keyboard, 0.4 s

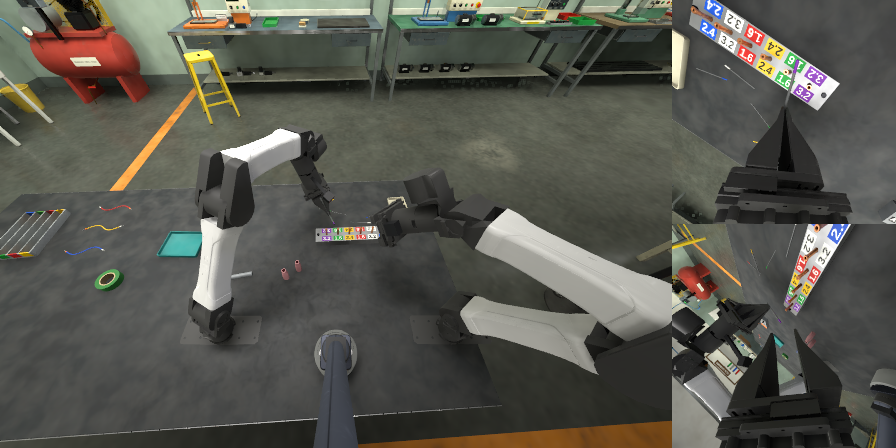R 117 466 382, -62 67 40, 36 71 -61, 26. L -26 543 472, 32 94 -10, -89 26 -38, 2. Head 0 52. Camera 638, 0 79 62, 100 0 0

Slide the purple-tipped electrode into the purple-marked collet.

R> a26 f16 w7 i5 q8 l3 L> d46 r4 s13 k10 q5 l8 x2
